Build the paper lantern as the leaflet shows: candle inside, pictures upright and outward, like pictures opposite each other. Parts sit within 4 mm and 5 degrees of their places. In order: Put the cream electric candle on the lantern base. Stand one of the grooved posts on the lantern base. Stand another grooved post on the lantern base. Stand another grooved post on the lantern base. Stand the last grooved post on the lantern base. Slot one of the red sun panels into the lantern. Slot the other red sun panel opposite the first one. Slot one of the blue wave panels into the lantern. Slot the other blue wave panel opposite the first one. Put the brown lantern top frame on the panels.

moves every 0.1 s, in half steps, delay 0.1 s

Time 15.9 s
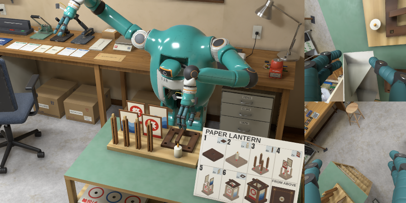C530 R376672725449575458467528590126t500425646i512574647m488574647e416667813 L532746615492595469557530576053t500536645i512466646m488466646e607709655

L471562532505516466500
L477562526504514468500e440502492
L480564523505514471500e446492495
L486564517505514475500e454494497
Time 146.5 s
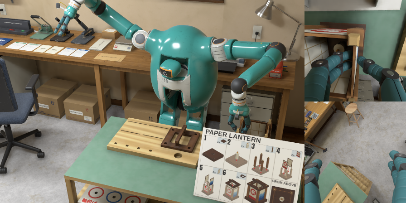C530 R376672726449575459468528590126t500425646i512574647m488574647e417668813 L596761624509600496407509536010t500513645i512487646m488486646e643686676

hold
L500496500
L500480500
L500460500t500504500i500495500m500496500
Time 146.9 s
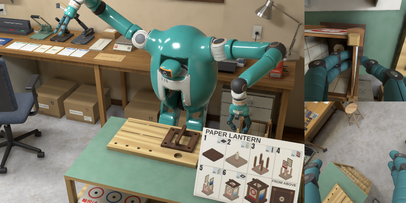C530 R376673726449575459468528590126t500425646i512574647m488574647e417668813 L595761623509600496407509536018t500518645i512484646m488483646e643686676

L497442501t500507500i500493500m500493500
L492436502497500501500i500493500
L474450511489500503500
L454472521483500506500m500498500
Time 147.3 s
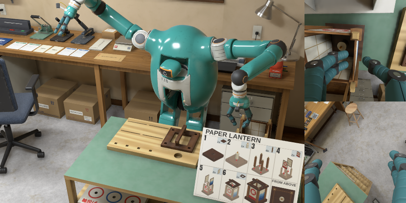C530 R376672726449575459468528590126t500425646i512574647m488574647e417668813 L595750624508600495407509536029t500524645i512478646m488478646e643684678

L442492523479500509500
L434506521475500512500
L421520523476502514500
L413528525480502516500e483502481
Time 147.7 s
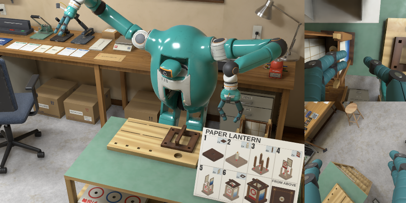C530 R376673726449575459468528591126t500425646i512574647m488574647e417668813 L583746628502598480407509535032t500525645i512476646m488476647e644683679

L411532529489502512500e468504467
L411532533499500511500e455508457
L414536540504500509500e452512455
L419534544503500506500
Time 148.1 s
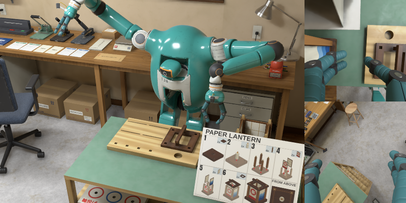C530 R376673726449575459468527591126t500425646i512574647m488574647e417668813 L563753634493595471406504535032t500525645i512476646m488476647e637684672

L422538551
L423534553502500501500
L425536557498500499500
L427538558494500499500e411520458
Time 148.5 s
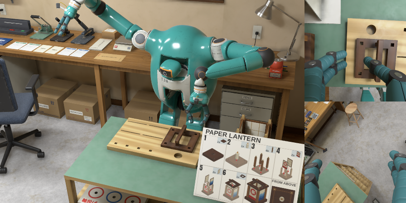C530 R376673726448575459468527591126t500425646i512574647m488574647e417668813 L545761644490596473406501535032t500525645i512476646m488476647e624688662

L436534547491500500500
L446528536492500502500
L468528521495500502500
L486530508497500501500
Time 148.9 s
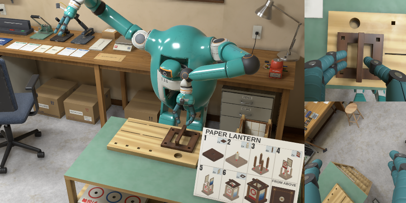C530 R376673726448575459468527591126t500425646i512574647m488574647e417668813 L531768655491594467406503535032t500525645i512476646m488476647e606692654

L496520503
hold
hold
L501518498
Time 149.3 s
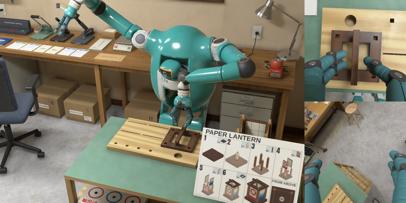C530 R376672726449575459468528590126t500425646i512574647m488574647e417668813 L529772656490594466406503535032t500525645i512476646m488476647e602696653

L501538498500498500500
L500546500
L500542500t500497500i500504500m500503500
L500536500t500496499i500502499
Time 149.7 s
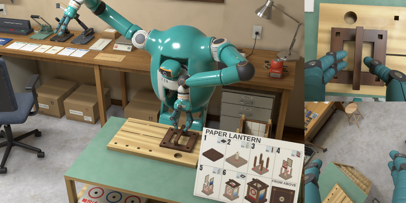C530 R376673726449575459468528591126t500425646i512574647m488574647e417668813 L529779656491594466406503534032t500525645i512476646m488476647e601700653

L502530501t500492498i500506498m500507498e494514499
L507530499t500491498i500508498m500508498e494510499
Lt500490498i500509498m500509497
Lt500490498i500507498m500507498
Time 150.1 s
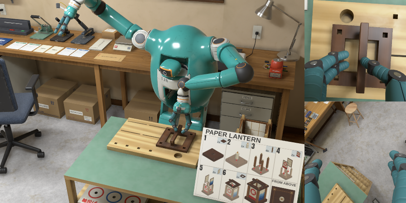C530 R376673727449575459468528591126t500425646i512574647m488574647e417668814 L527781656488593465406500535019t500518642i512481645m488482645e601702653

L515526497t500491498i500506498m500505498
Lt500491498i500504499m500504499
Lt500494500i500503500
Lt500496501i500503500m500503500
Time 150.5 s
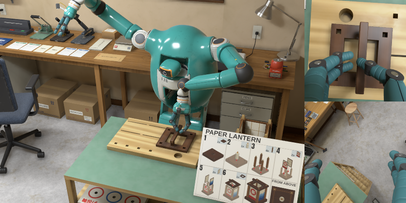C530 R376673727449575459468527591126t500425646i512574647m488574647e417668813 L527782656488593466406500534003t500509639i512489643m488489643e601702653

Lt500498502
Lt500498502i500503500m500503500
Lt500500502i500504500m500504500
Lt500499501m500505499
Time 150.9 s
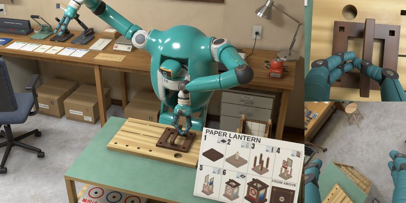C530 R377673726449575459467527590126t500425646i512574647m488574647e417668813 L529785655490594466406502534000t500503639i512492643m488492643e601703652

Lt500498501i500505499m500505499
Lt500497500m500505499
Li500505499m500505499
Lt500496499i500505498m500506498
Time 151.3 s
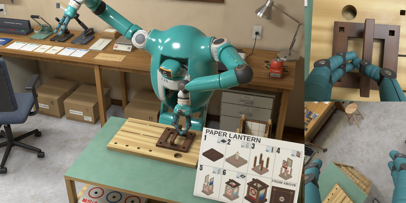C530 R376672726448575459468528590126t500425646i512574647m488574647e417668813 L529785656491594466406503534000t500502640i512494644m488494644e600703653

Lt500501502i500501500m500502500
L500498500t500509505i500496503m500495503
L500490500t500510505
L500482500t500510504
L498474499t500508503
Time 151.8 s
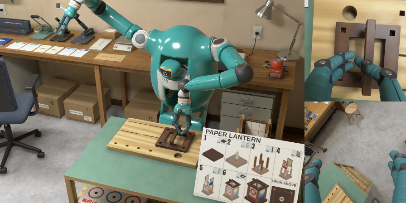C530 R376672726449575459468528590126t500425646i512574647m488574647e417668813 L529783656491594466406503534000t500509645i512491647m488491647e601702653

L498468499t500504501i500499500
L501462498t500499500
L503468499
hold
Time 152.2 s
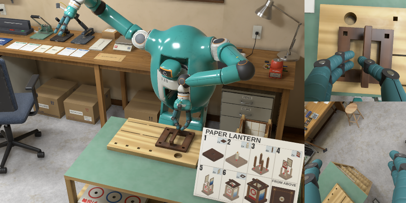C530 R376672726449575459468528590126t500425646i512574647m488574647e417668813 L529775655490593466406503534006t500513646i512490647m488490647e602698653

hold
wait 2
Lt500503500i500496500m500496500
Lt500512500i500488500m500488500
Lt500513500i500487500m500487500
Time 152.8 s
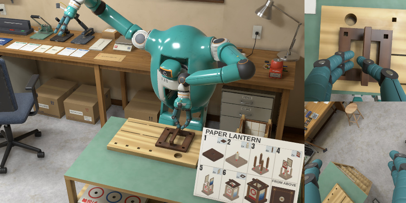C530 R376672726449575459468528590126t500425646i512574647m488574647e417668813 L529775656491594466406503534005t500512646i512489647m488489647e602697653

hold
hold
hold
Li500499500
